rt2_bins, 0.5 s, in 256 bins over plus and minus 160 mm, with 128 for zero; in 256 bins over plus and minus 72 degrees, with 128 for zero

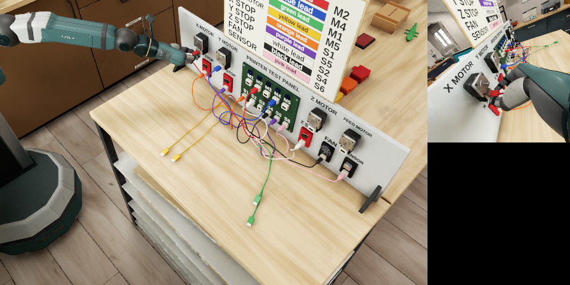R 619 703 158, -1 89 -46, 99 -5 -11, 7, tips 14 33 124, 16 64 126, 6 45 63. Base. Camera 1440 21 1009, -45 42 -78, 69 72 -1

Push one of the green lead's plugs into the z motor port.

0 129 127 128 128 127 129 226 128 126 128 128 127 127 128 127 135 128 128 128
